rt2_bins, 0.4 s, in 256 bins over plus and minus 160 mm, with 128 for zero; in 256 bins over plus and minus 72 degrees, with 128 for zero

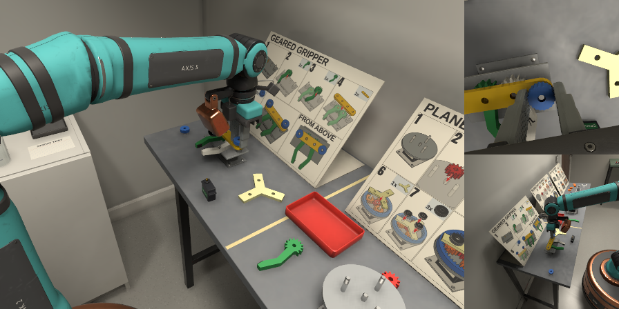R 608 77 86, 0 0 -100, -12 -99 0, 29. Camera 123 -422 568, 54 58 -61, 75 -66 3

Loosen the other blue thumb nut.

0 128 128 128 128 128 116 163
